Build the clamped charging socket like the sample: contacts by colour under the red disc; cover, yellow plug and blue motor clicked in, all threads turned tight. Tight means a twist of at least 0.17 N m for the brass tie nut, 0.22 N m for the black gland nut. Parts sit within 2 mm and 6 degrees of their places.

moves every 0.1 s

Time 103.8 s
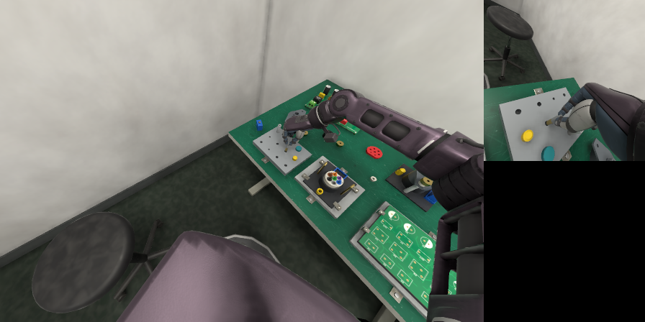C557 R539606338500600500408500539000t512532605i514546606m505536558r491534551l482534546e589554271

R502456496
R511457485e515473484
R521465472e524478473
R528480462e529486464
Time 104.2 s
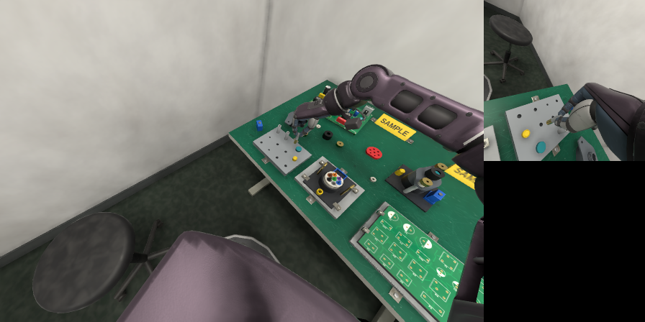C557 R544590332501600501408500540000t512532605i514546606m505536558r491534551l482534546e594545265

R532492458
R534499456
R534501456
R533504456e522503451
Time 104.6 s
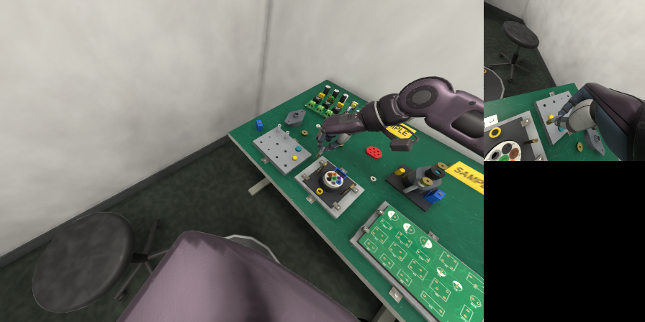C557 R557588315500600501408500540000t512532605i514546606m505536558r491534551l482534546e606544247

R531508459
R523516470
R513522482
R506522492499500500500
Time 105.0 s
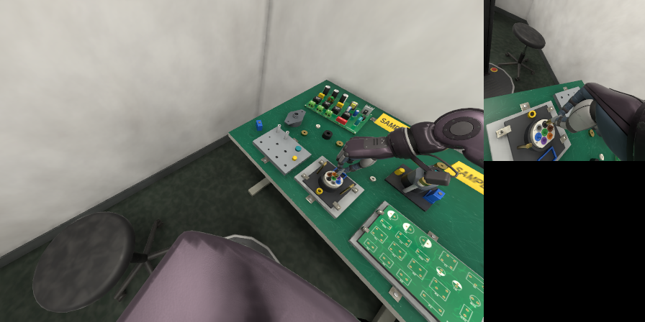C557 R567594302500600501408500540000t512532605i514546606m505536558r491534551l482534546e611547233

R502516497
R500508499
hold
hold
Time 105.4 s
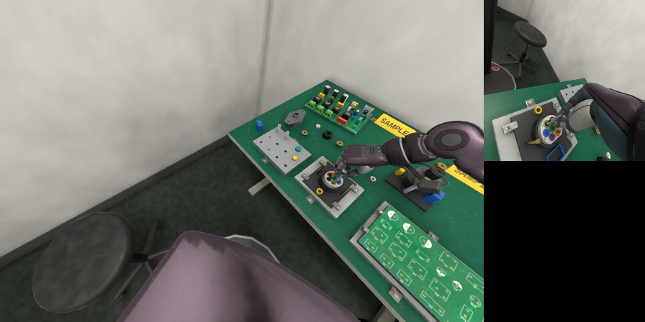C557 R568598301500600500408500540000t512532605i514546606m505536558r491534551l482534546e611549232

hold
R498500500
R499501501
R499503501
R499504501
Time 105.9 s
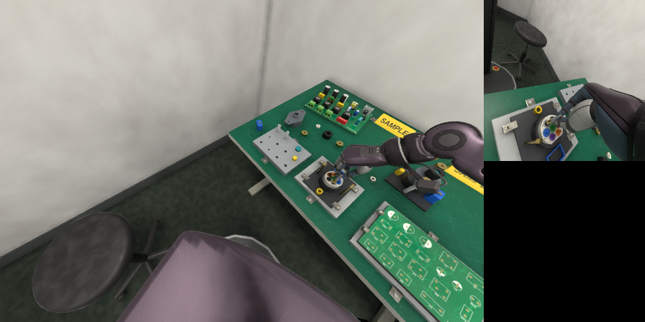C557 R568599302500600500408500540000t512532605i514546606m505536558r491534551l482534546e611550233

R499505500
R499505500
R499506500
R499505500
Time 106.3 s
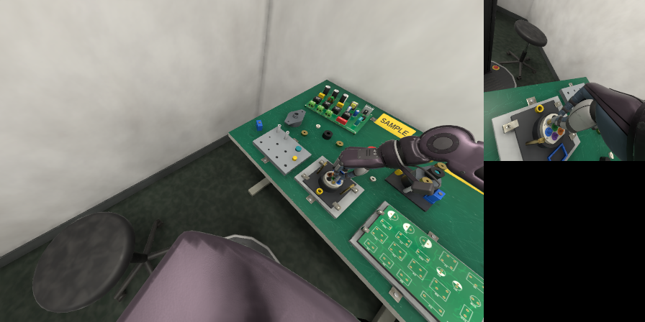C557 R568602302500600500408500540000t512532605i514546606m505536558r491534551l482534546e611551233

R499505500
R500504500
R500504499
R499504499
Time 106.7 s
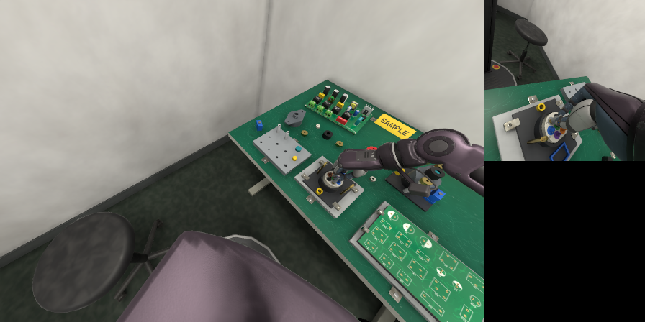C557 R568604302500600500408500540000t512532605i514546606m505536558r491534551l482534546e611552233

R498505500
R499505500
R499505500
R499505500
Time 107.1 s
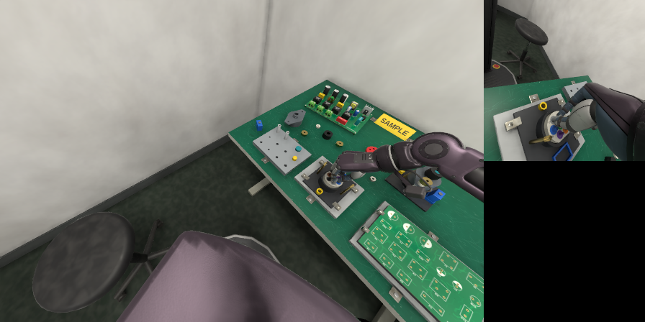C557 R568606302500600500408500540000t512532605i514546606m505536558r491534551l482534546e611553233

R499505500
R499504500
R499504500e500500500
R499505500e500500500
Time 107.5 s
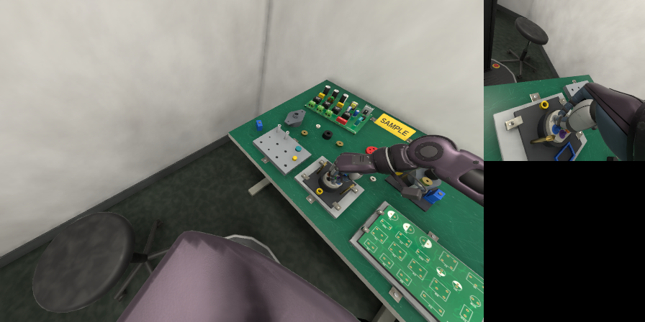C557 R568608302500600500408500540000t513532605i514546606m505536558r491534551l482534546e611554233

R499504500e500500500
R499499500e500500500
hold
hold
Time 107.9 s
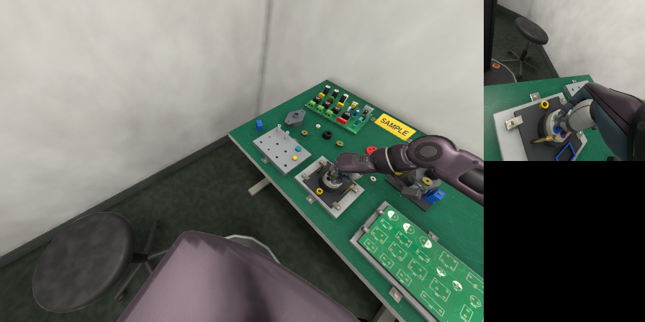C557 R568608302500600500408500540000t513532605i514546606m505536558r491534551l482534546e611553233

hold
hold
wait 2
R499499500
R499494500
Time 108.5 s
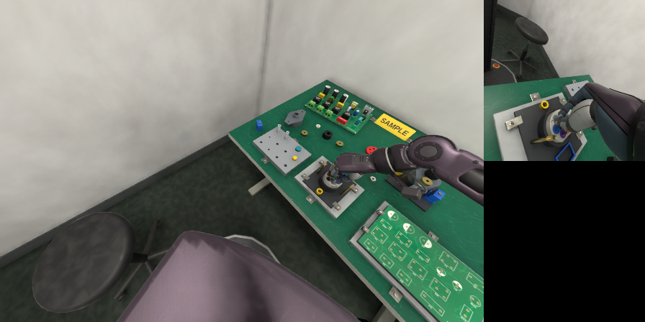C557 R568607302500600500408500540000t513532605i514546606m505536558r491534551l482534546e611553233

R499488500
R499484499
R499483499
R499484500
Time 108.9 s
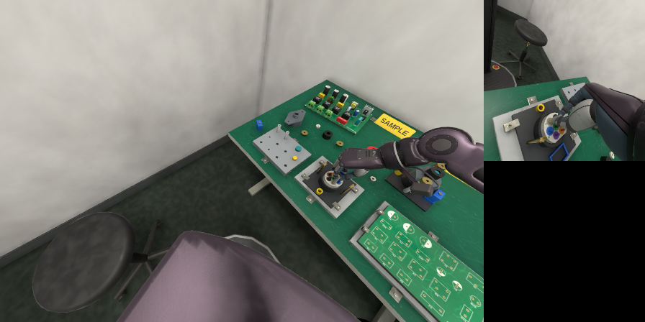C557 R568601302500600500408500540000t513532605i514546606m505536558r491534551l482534546e611551233

R499486500
R499491500
hold
hold
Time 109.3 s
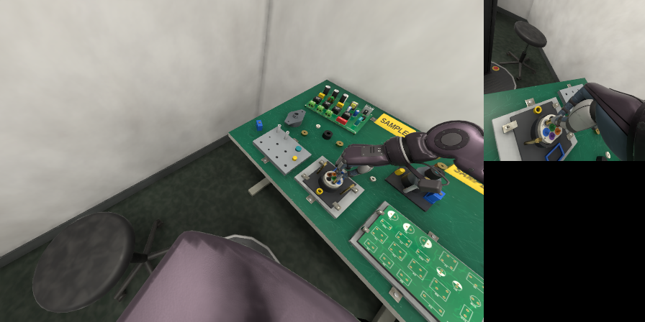C557 R568598302500600500408500540000t513532605i514546606m505536558r491534551l482534546e611550232

hold
R498500500
Rt502506498i501495499
R498502501
R498504501
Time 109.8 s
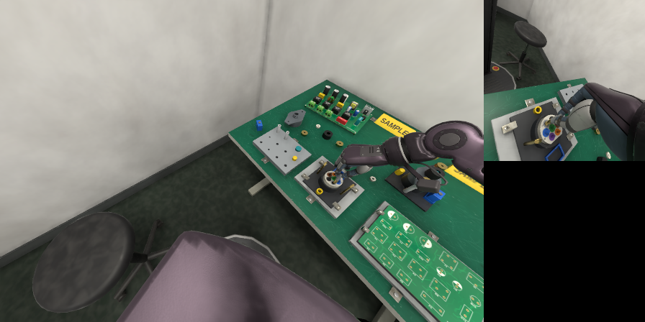C557 R568599302500600500408500540000t513533605i514547606m505536557r491534551l482534546e611550233

R499506500
R499506500
R499506499
R499506499
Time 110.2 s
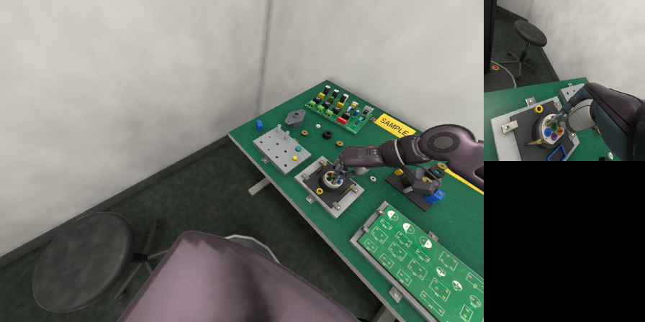C557 R568601302500600500408500540000t514534604i514547606m505536557r491534551l482534546e611551233

R499506499t500504499i501493498
R500499500
Rt499503499
hold
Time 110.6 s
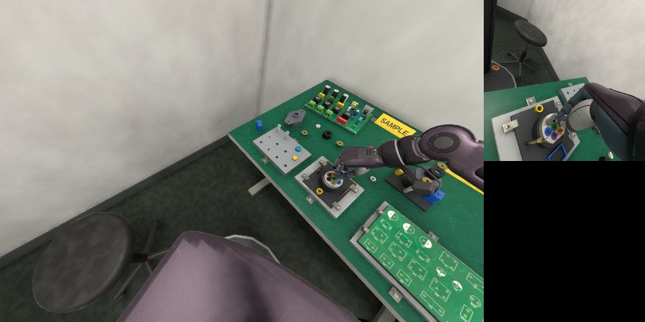C557 R568601302500600500408500540000t514535604i514544606m505536557r491534551l482534546e611551233

Ri500496498
hold
hold
R499494500
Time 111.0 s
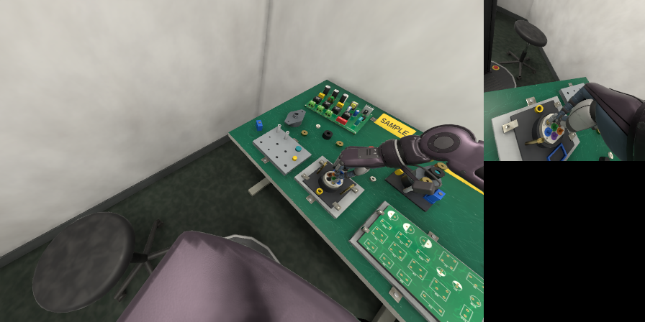C557 R568601302500600500408500540000t513535604i514544605m505536557r491534551l482534546e611551233

R499490500
R499492500
hold
R499499500
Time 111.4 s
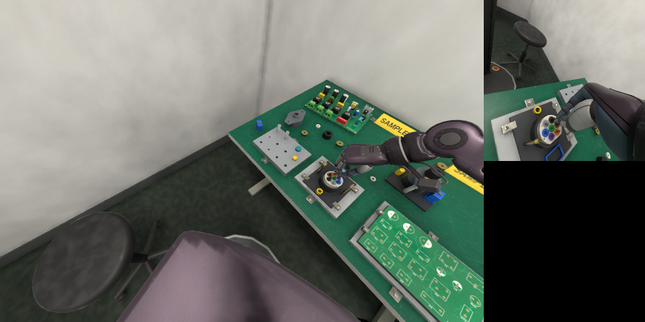C557 R568598302500600500408500540000t513535604i514544605m505536557r491534551l482534546e611550233

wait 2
Rt500502499i501496499
hold
R499499500
R499497500
hold
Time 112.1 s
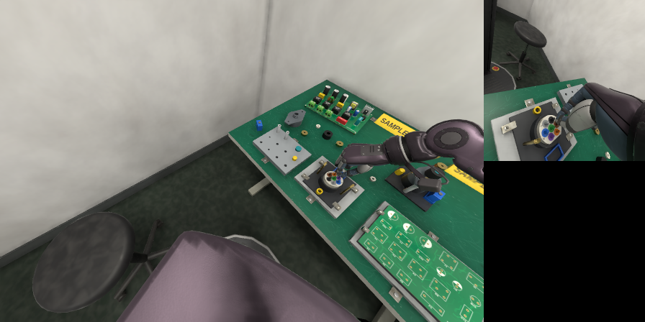C557 R568598302500600500408500540000t513534604i514544605m505536557r491534551l482534546e611550233

R498500500
R498503499
R499505499
R500506500
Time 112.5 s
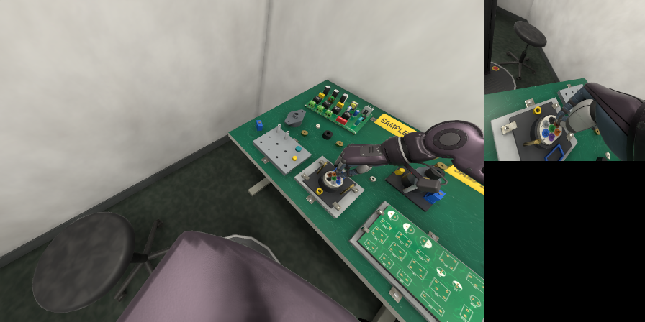C557 R568599302500600500408500540000t513534604i514544605m505536557r491534551l482534546e611550233

R500505500
R499505499
R500504499
R500504499
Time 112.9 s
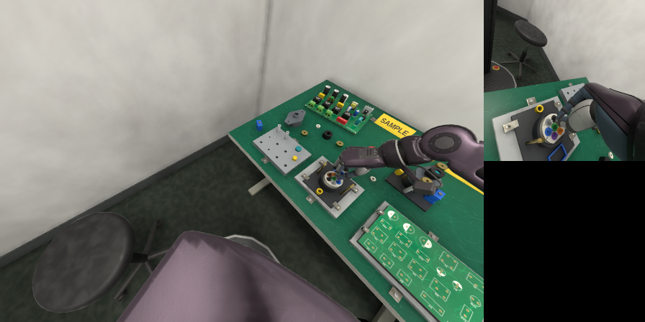C557 R568601302500600500408500540000t513534604i514544605m505536557r491534551l482534546e611552233

R499504499
R499505500
R499505500
R499505500
